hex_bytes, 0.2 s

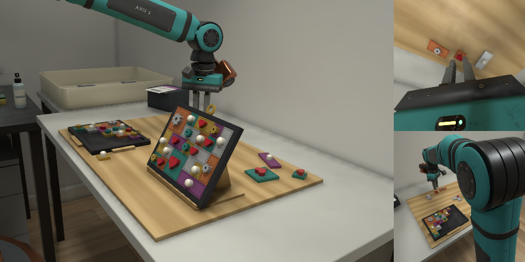R 21 289 1024, -1 100 0, -96 -1 28, 17. Camera 354, 1 32 95, 100 -3 0

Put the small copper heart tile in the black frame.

7FB7FA8218017F97FED74
